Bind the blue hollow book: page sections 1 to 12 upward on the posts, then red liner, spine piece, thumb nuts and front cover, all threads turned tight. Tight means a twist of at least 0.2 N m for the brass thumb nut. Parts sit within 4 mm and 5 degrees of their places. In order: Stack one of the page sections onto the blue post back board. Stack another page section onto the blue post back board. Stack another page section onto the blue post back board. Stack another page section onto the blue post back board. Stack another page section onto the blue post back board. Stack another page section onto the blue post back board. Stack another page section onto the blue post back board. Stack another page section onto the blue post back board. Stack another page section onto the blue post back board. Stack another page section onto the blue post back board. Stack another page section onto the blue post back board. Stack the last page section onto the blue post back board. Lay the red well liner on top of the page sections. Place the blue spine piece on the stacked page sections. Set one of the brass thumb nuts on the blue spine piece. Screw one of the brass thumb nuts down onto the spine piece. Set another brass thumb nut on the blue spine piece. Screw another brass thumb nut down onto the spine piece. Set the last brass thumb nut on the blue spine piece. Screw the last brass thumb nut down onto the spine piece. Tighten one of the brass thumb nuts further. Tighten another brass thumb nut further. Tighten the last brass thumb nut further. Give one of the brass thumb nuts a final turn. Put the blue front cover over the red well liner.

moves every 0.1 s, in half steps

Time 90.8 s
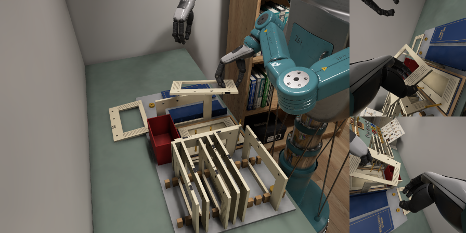C539 R508609495500600500440500420020t515529624i524565625m507564625e557564578 L547634453495595470600503495029t517475624i524432626m507432626e576602394

R494508506500534500500 L516506490525472501500e503492482
R496506507500526500500 L517506493524470503500t501482495m499510496e503494482
R496506505500518500500 L517508493522472505500e503498484
L515510492520474504500e505500485
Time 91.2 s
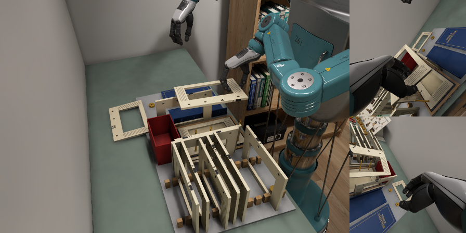C539 R507611497500600500425500433020t515529624i524565625m507564625e557564579 L550636452498599487599504516029t517475624i524432626m506432626e577601390

L512518493515480505500e506502487
L509530497511486503500e503498489
L507544498506492502500e501490490
L502552499t500482496i499510497e497488495
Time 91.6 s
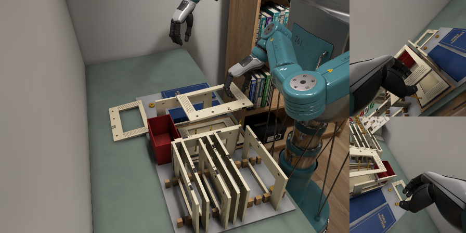C539 R507611497500600500425500434020t515529624i524565625m507564625e557564579 L552642451498600495596504528029t517475624i524432626m506432626e578601387

L500554500e501500498
L500552500
L500538500
L500522500
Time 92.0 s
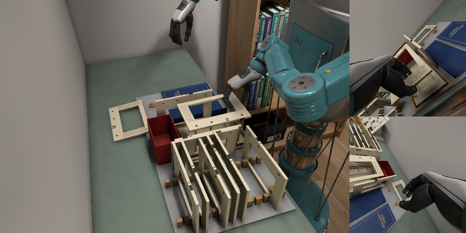C539 R507611497500600500425500434020t515529624i524565625m507564625e557564579 L552652451498600495596504528029t516476624i524432625m506432626e579603387

L500510500
L500504500
hold
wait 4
L499498502
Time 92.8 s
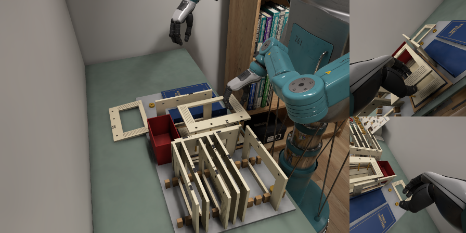C539 R507611497500600500425500434020t515529624i524565625m507564625e557564579 L552654451498600495596504528029t516476624i524432625m506432626e579603387

hold
L499498502
L498500501498500501500
L498504501
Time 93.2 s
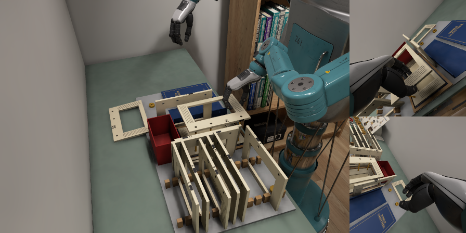C539 R507611497500600500425500434020t515529624i524565625m507564625e557564579 L552654451497600495596504528029t516476624i524432625m506432626e579603388

L499510502
L502514501
L500516500
L500514500
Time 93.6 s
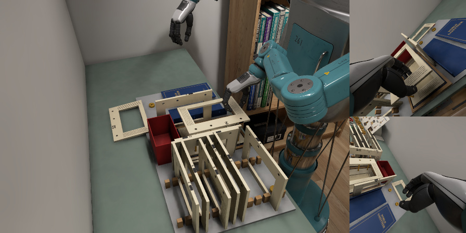C539 R507611497500600500425500434020t515529624i524565625m507564625e557564579 L552657451497600494596504528029t516476624i524432625m506432626e579605388

L500510500
hold
hold
hold
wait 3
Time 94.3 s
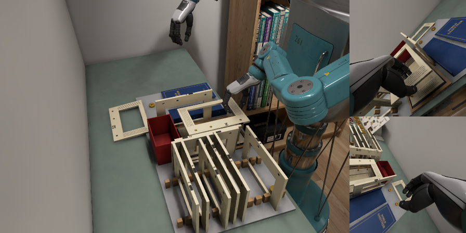C539 R507611497500600500425500434020t515529624i524565625m507564625e557564579 L552658452497600495596504528029t516476624i524432625m506432625e579605388

L500508500
L500520500
L500538500
L500550500e507518504
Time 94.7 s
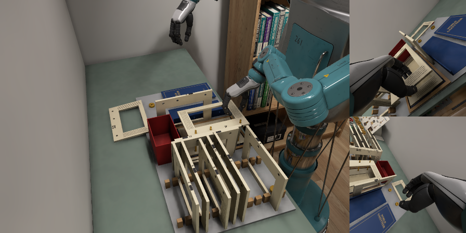C539 R507611497500600500425500434020t515529624i524565625m507564625e557564579 L552661451497600494596504528029t516476624i524432625m506432625e580608388

L500556500e509520505
L500558500t500482495m500509496e511522505
L500556500e511524505
L502552501t500486497i499507499m500507498e510522507
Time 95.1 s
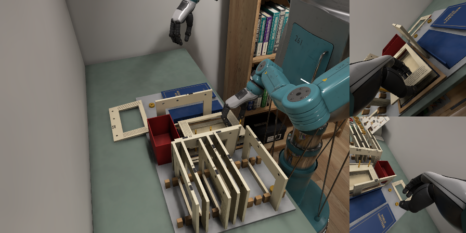C539 R507611497500600500425500434020t515529624i524565625m507564625e557564579 L552675451497600494596504528029t515476624i524432625m506432625e582612390

L500538500t500495499i500502499m500503499e507516504
L500522500t500501500i500499500m499500500
L500508500t500502500m500499500
Lt500502500i500498500m500498500
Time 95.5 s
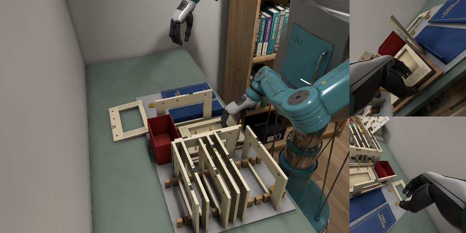C539 R507611497500600500425500434020t515529624i524565625m507564625e557564579 L552680451497600494596504528031t515477624i524431625m506431626e584615390

Lt500502500i500498500m500498500
Lt500506500i500494500m500494500
Lt500508500i500494500m500494499
L500500500t500508500
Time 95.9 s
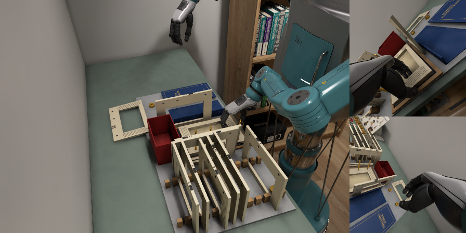C539 R507611497500600500425500434020t515529624i524565625m507564625e557564579 L552680451497600494596504528042t515482624i524425625m506425626e584615390

L500490500t500503500
L500474500t500499500
L500450500
L500430500e486468492
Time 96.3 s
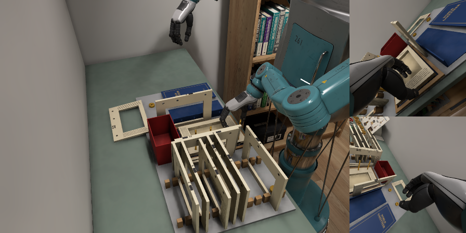C539 R507611497500600500425500434020t515529624i524565625m507564625e557564579 L552675452497600495596504528046t515484624i524423625m506423625e583613389

L498412499e482458490
L498400499e480454492
L500396500e481452494
L500396500e480446498
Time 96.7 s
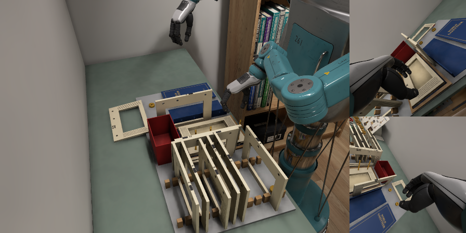C539 R507611497500600500425500434020t515529624i524565625m507564625e557564579 L552655451497600495596505528045t515484624i524423625m506423625e579603388

L498398499500500500500e475422499
L495406494t500497500i500503500m500502500e476400495
L484434476t500491500i500509500m500508500e490402478
L474466454t500488500i500512500m500511500e509434457
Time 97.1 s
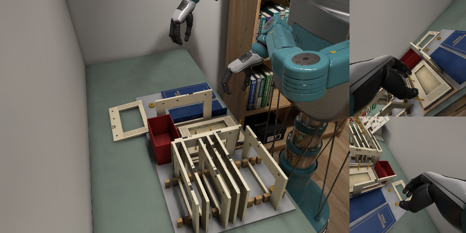C539 R507611497500600500425500434020t515529624i524565625m507564625e557564579 L550636449496600495596505528040t515481624i524427625m506426625e575585386

L460488431501500498500t500489500i500511500m500511500e526466435
L450496416502500499500t500496500i500506500m500504500e538480422
L446500410502500499500t500497500m500504500
L446500410i499502500m500501500e549506429
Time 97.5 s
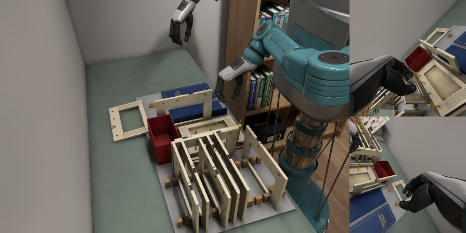C539 R507611497500600500425500434020t515529624i524565625m507564625e557564579 L542634435497600496596504528021t515472624i524437626m506435625e582579371

L446502410502500501500t501492498i499505499m500504499
L446504408502500499500t500499500i500501500m501500500
R500502500502502501500 L444502408i500498500m500500501
L444500410t499502501m500499501
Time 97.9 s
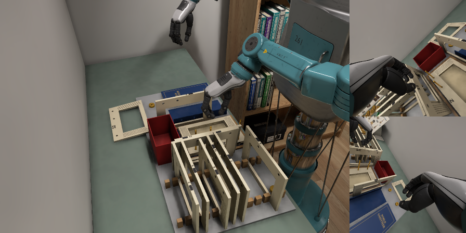C539 R507611497500600500425500434020t515529624i524565625m507564625e557564579 L529634414499600497596502528016t516468624i524439625m507437625e592581359

R500500500500500500500 L446500410502500501500
L448502409e526494477
L446502408502500501500
L446500410502500501500
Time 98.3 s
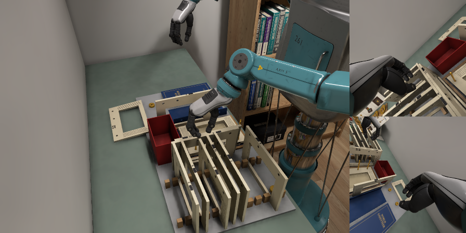C539 R507611497500600500425500434020t515529624i524565625m507564625e557564579 L517635395499600498596501527017t515469625i523437625m506437626e597580354

L446500410
L447504413502500501500
L456512426
L465524443
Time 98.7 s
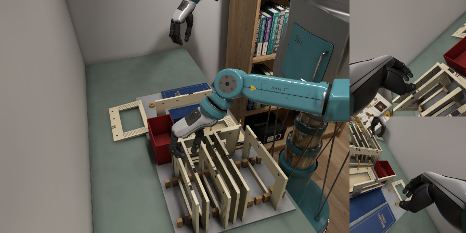C539 R507611497500600500425500434020t515529624i524565625m507564625e557564579 L506636377500600500596500527017t515469625i523437625m506437626e597581354

L479534466
L492538485
L499530498
L500516500500500500500e495500503
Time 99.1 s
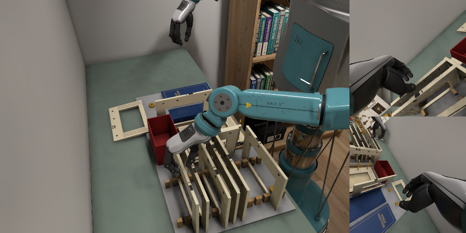C539 R507611497500600500425500434020t515529624i524565625m507564625e557564579 L503643372499600500596501527017t515469625i523437625m506437626e596585355

L500508500
hold
hold
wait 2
Rt500495500i500505500m500506500 L500504500
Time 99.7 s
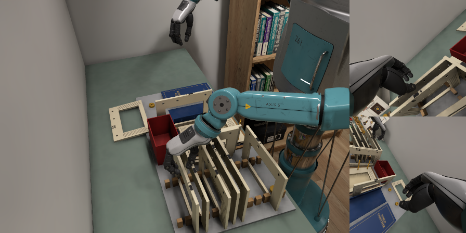C539 R507611497500600500425500434020t515529624i524565625m507564625e557564579 L503644372500600500596500527017t515469625i523437625m506437626e596584355

Rt500489500i500511500m500512500 L499508502
Rt500488500i500511500m500512500 L499514502
Rt500492500 L499516502
L500516500
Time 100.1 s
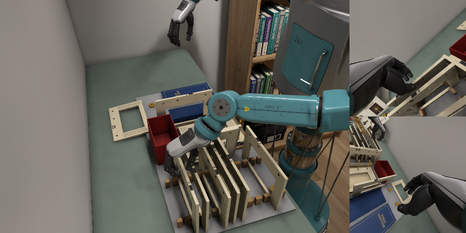C539 R507611497500600500425500434043t515518624i524576625m507576625e557564579 L503646372500600500596500527017t515469625i523437625m506437626e596586356

L500514500t500496500i500503500m500503500
L502512501t500494500i500505500m500506500
L502508501i500505500
L502504501t500495500i500505500m500506500
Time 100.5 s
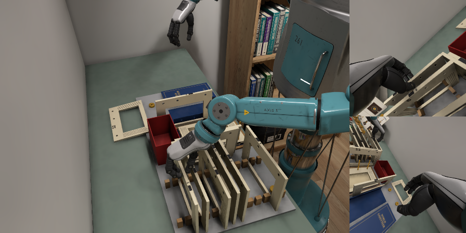C539 R507611497500600500425500434045t515517624i524576625m507577625e557564579 L504649373500600500596500527008t515464625i523441626m506441626e596587356

L504500501t500495500i500505500m500506500
R502500494499502498500 L506500502t500500499i500506500m500501500
R504502487494506494500 Lt500495498i500502499m500503498
R509504476488510490500 Lt501487496i499504498m500505497
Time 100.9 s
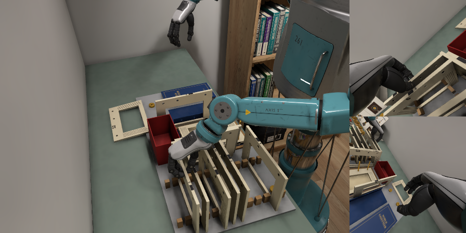C539 R507611495502600498423500436045t515517624i524576625m507577625e556564578 L504649373499600500596501527005t515465625i524445626m506444626e596587356

R515506465481516486500 Lt502480493i498506497m499508496
R517508457478518483500 Lt502480493i498508497m499509496
R518508455474520484500 L500498500
R518508453474520484500 L500486500
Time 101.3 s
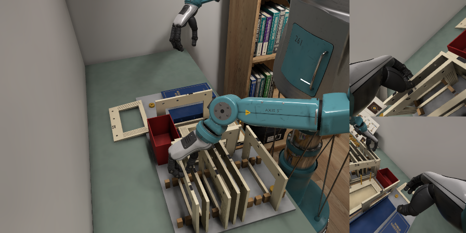C539 R511612486512598482416500446045t515517624i524576625m507577625e554566576 L504649373500600500596500527003t515462624i523444626m506444626e596587356

R521508452472520483500 L500472500i498509496
R521508452471520485500e494508494 L501452498
R520510454472522487500e493508496 L501436498
R522510455472522489500e494512494 L501420498
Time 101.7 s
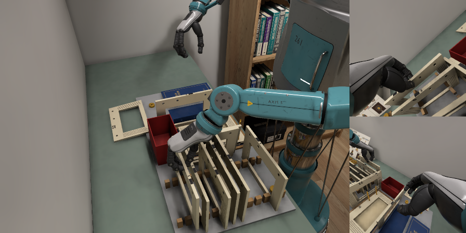C539 R515614475517590460408500460045t515517624i524576625m507577625e552568574 L504640373499600500596501527003t515462624i523444625m506444626e597583354

R522510455470522489500 L501408496
R522512455470520489500 L501404496
R521510452469520491500 L501404498e498454501
R523510453469522493500 L501404498e501452502
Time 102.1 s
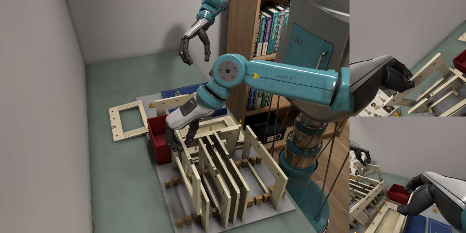C539 R520616464516578439403500474045t515517624i524576625m507577625e550573572 L505620372499600500596501527003t515462624i523444625m506444626e598574353

R523512453469522493500 L500404500e493454508
R523512453468522494500 L500410506500496500500e492460512
R523512453468520494500 L502422515500490500500e490462514
R523510453468520496500 L503452526500480500500
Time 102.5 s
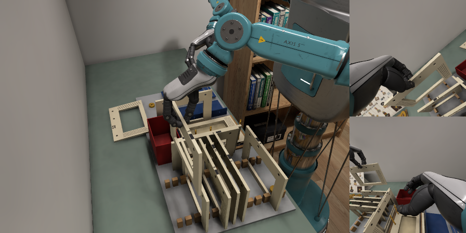C539 R524617455509564423401500488045t515517624i524576625m507577625e547585566 L505603373499600500596501529003t515462624i523444625m506444626e596565355

R523510451467522498500 L503480537500474500500
R525512451466522500500 L503498545501468498500
R524512449468522501500 L504500549500464500500
R524512449468522503500e517602438 L505502552498462499500
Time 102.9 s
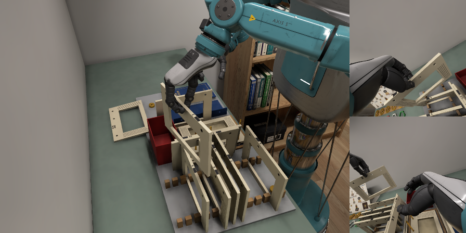C539 R529619442495541409400500505045t515517624i524577625m507577625e546602556 L506599382499600500586500551003t515462624i523444625m506444626e592562361

R526512449467520505500e532612435 L505504554498462499500
R525512451467520505500e548612433 L505504554500462500500
R523512451469522505500e558606428 L505504552500462500500
R522512448469522507500e567596424 L505502552500462500500
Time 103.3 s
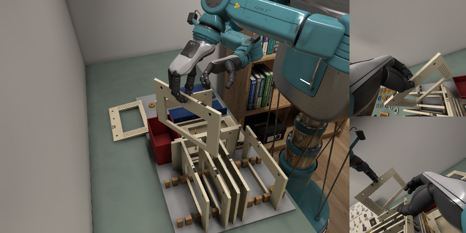C539 R534621431480519404402500520045t515517624i524577625m507577625e554625541 L507600393499600500568501573003t515462624i523444625m506444626e585560370

R521512444470520508500e572584422 L505502552501462498500
R512508435477516508500e571566417 L505502554501464498500
R499504427484512505500e564546415 L503504551500464500500
R491504434e536520429 L503504545500468500500
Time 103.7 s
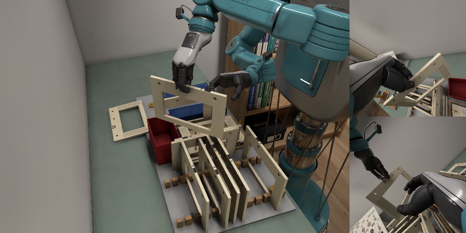C539 R536622420469502405405500531045t515517624i524577625m507577625e569639524 L508600403500600500549500587003t515462624i523444625m506444626e578559383

R486502450 L503504537500474500500e484492547
R489498474 L503502524500484500500e490488533
R497498491 L500498513500492500500e497490518
R501502498500500500500 Le497494510
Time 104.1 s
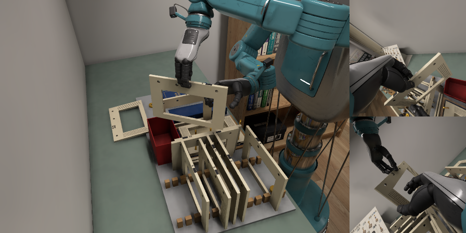C539 R533622411467500405405500533045t515517624i524577625m507577625e570640517 L508601410500600500533500594003t515462624i523444625m506444626e575558390

hold
L502500501500500500500
L500500500
hold
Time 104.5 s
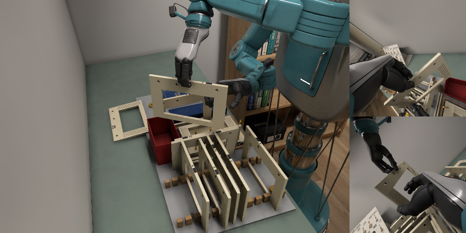C539 R533622411467500405405500533045t515517624i524577625m507577625e570639517 L508601410500600500533500595003t515462624i523444625m506444626e575558390

hold
hold
R497498495
R493500488502498501500
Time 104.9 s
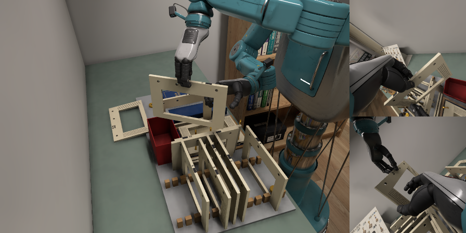C539 R533622410467500405405500533045t515517624i524577625m507577625e570639516 L508601410500600500533500595003t515462624i523444625m506444626e575558390

R491500476504498501500
R490500472503498503500
R492500477
R494502486502498501500 Lt501481493i499508497m499510495
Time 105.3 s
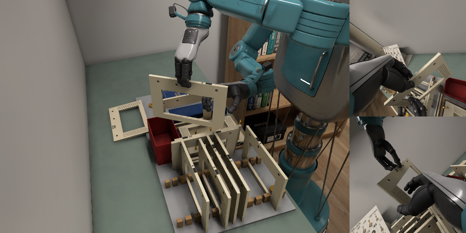C539 R531622405469501405405498531045t515517624i524577625m507577625e569638512 L508601410500600500533500595003t515462624i523444625m506444626e575558390

hold
hold
hold
Rt500507500i500495500m500494500
Rt500512500i500489500m500489500
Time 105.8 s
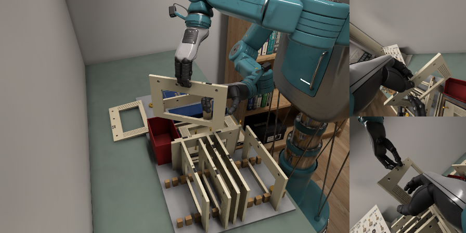C539 R531622405469502405405498531045t515517624i524576625m507577625e569637512 L508601410500600500533500594003t515462624i523444625m506444626e575558390

Rt500513500i500488500m500488500
Rt500508500i500488500m500489500
Rt501506498i499499499m499499498
Rt501514496i499497498m499497497
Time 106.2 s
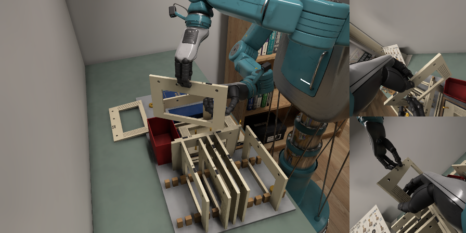C539 R531622405469502405405498531030t515523625i525568626m507568626e569637512 L508601410500600500533500595003t514462624i523444625m506444626e575558390

Rt502520493i498495497m499495496
Rt502518495m500493497
Rt502518495i499490498m500490497
hold
hold
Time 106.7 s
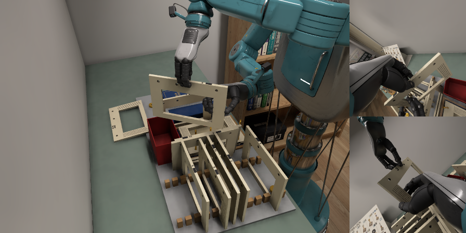C539 R531622405469502405405498531029t515525624i524569625m507569625e569637512 L508601410500600500533500595003t515462624i524444625m506444626e575558390

hold
Lt501486495i499506498m500507497
Lt500495499i500502500m500503499
Lt500501500i500499500m500499500
Lt500501500i500499500m500499500
Lt500501499i500498499m500498499
Lt500502500i500498500m500498500
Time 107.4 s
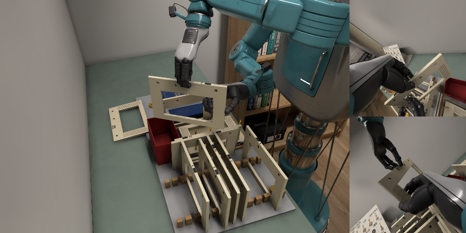C539 R531622405469502405405498531029t516525624i524569625m507569625e569637512 L508601410500600500533500595007t515464624i524442625m506442626e575558390

Lt500506500i500494500m500494500
Lt500507500i500494500m500494500
Lt500505500i500496500
hold
Rt499518495
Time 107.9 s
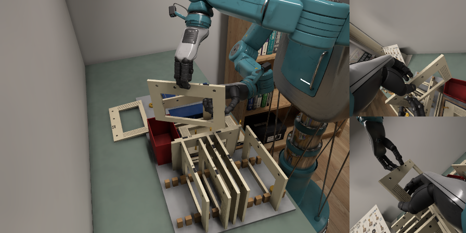C539 R531622405469502405405498531029t517525624i524569625m506568625e569637512 L508601410500600500533500594020t515471625i524436625m506436626e575558390

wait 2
L500498500
L500492500
Rt498518495 L502474501m501500500
R501500502502500501500 L502458499500502500500e506470506
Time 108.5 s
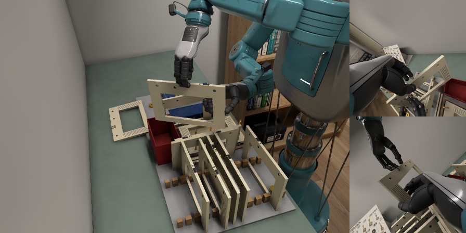C539 R531622405469502405405498531029t517525624i524569625m506568625e569637512 L508599410500600500533500594020t515471625i524436625m506436626e576556391

R505500510509498499500 L506462495500508500500e512466495
R507502519516494496500 L514480490500516500500e519474472
R509504526523490494500 L520500483500526500500e524488449
R511506533530488492500 L526512477500532500500e531498432
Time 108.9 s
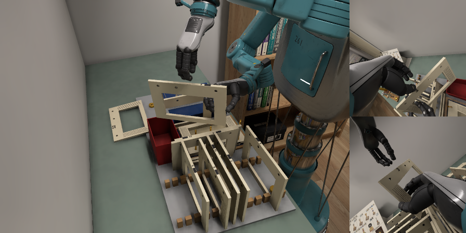C539 R532623408473513405404498527029t516525624i524569625m506568625e566637516 L511594408500600500543500590020t515471625i524436625m507436626e579551385

R514506536533488493500 L528516475500536500500
R516506536535488494500 L530516476500538500500
R516506536535486494500e464470529 L530518476500538500500
R514504536535486496500 L530518476501538498500
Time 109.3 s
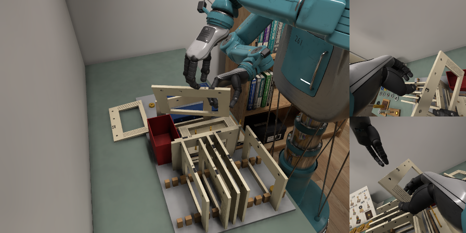C539 R536626416483538409401498517029t516525624i524569625m506568625e559632524 L517597403499600500566501575020t515471625i524436625m507436626e587552370

R514506536537486497500 L528518475501538498500
R515506534537488497500 L528518475501538498500
R515506534536488498500 L530516476500536500500
R517508534535486500500t498518495e472466510 L528516475502536501500
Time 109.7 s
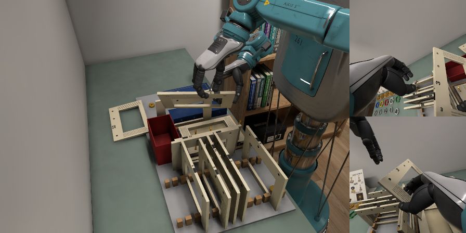C539 R540628424493561421400497507029t515525624i524569625m506569625e554626527 L523601397500600499584501554020t515471625i524436625m507436626e596556358

R514508536535486500500 L528518475502538501500
R515506534535488500500 L528518475501538498500
R515506534535488502500 L530516476501538498500
R517508532535486502500 L530516476500538500500
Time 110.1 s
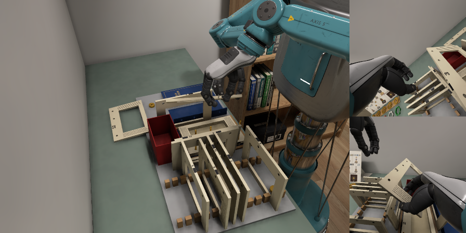C539 R543630432499579438400496497028t514525624i524569625m507569625e549619528 L530605392500600500596500528020t515471625i524436625m507436626e607561349

R517508532537486503500 L529518473500536500500
R515508532536488505500e480468490 L529518473500536500500
R515508532536488507500 L528518475502538501500
R517508532534488506500t502517496 L528516477502536501500
